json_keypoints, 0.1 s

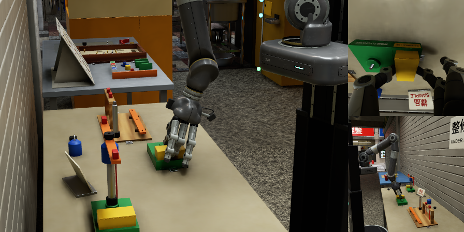R 351 -265 59, 35 -13 -93, 35 93 0, 44, tips 0 -35 175, 30 95 176, 0 33 177, -30 95 176. Base. Camera 1268 1161 714, -52 -80 -31, -84 55 -1
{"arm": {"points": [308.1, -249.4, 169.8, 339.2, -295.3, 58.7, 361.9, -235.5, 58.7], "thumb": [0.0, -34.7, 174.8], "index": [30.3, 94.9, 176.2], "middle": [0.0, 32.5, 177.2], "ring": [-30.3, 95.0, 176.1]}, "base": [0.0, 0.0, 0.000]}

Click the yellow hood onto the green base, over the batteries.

{"arm": {"points": [308.6, -248.9, 171.0, 339.6, -295.7, 59.9, 363.0, -234.1, 60.1], "thumb": [0.0, -36.7, 174.8], "index": [30.3, 95.0, 176.1], "middle": [0.0, 34.5, 177.2], "ring": [-30.3, 95.2, 176.0]}, "base": [-0.1, 0.0, 0.000]}
